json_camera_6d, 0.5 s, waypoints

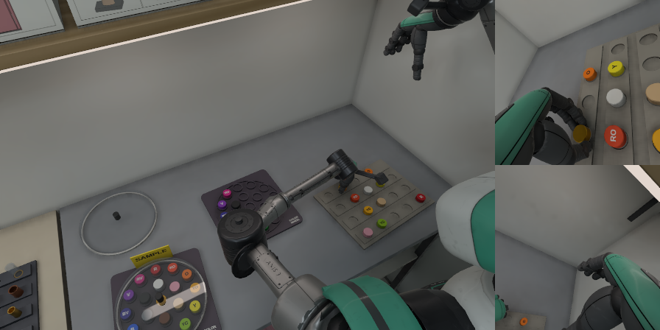R 366 -243 751, 3 68 73, -24 -71 67, 96, tips 15 -12 123, 21 106 124, 4 106 125, -13 107 122, -28 104 102. L 304 66 1009, 2 68 74, -43 67 -60, 21, tips 15 -28 124, 24 -64 126, 6 -64 126, -10 -40 66, -22 -39 59. Base. Camera 821, -3 -68 -73
{"right": {"position": [0.366, -0.243, 0.751], "rotation": [-0.970, 0.195, -0.142, -0.240, -0.707, 0.665], "gripper": 0.096, "thumb": [0.015, -0.012, 0.123], "index": [0.021, 0.106, 0.124], "middle": [0.004, 0.106, 0.125], "ring": [-0.013, 0.107, 0.122], "little": [-0.028, 0.104, 0.102]}, "left": {"position": [0.304, 0.066, 1.009], "rotation": [0.901, 0.304, -0.310, -0.433, 0.670, -0.603], "gripper": 0.021, "thumb": [0.015, -0.028, 0.124], "index": [0.024, -0.064, 0.126], "middle": [0.006, -0.064, 0.126], "ring": [-0.010, -0.040, 0.066], "little": [-0.022, -0.039, 0.059]}, "base": [0.000, 0.000, 0.000]}

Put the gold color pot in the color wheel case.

{"right": {"position": [0.366, -0.243, 0.751], "rotation": [-0.970, 0.195, -0.142, -0.240, -0.707, 0.665], "gripper": 0.096, "thumb": [0.015, -0.012, 0.123], "index": [0.021, 0.106, 0.124], "middle": [0.004, 0.106, 0.125], "ring": [-0.013, 0.107, 0.122], "little": [-0.028, 0.104, 0.102]}, "left": {"position": [0.303, 0.060, 1.002], "rotation": [0.901, 0.304, -0.310, -0.434, 0.669, -0.603], "gripper": 0.004, "thumb": [0.016, -0.044, 0.119], "index": [0.023, -0.056, 0.123], "middle": [0.006, -0.056, 0.122], "ring": [-0.010, -0.040, 0.063], "little": [-0.021, -0.040, 0.056]}, "base": [0.000, 0.000, 0.000]}
